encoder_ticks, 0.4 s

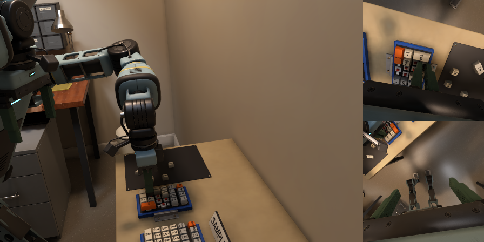R joints 150 32 -81 118 -56 99 -89, 351 -101 283, 0 0 -100, 0 -100 0, 110. L joints 129 17 -107 89 -82 76 -87, 529 46 41, 0 -1 -100, -39 92 -1, 7. Torso joints 349. Base. Camera 801 -652 546, -22 89 -40, 98 21 -6
3759,2411,1127,3394,1409,3169,1036,110,3521,2236,836,3058,1121,2908,1059,7,349,0,0,2048

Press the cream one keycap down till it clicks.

3758,2411,1126,3391,1408,3170,1032,110,3503,2231,827,3049,1108,2895,1057,8,349,0,0,2048
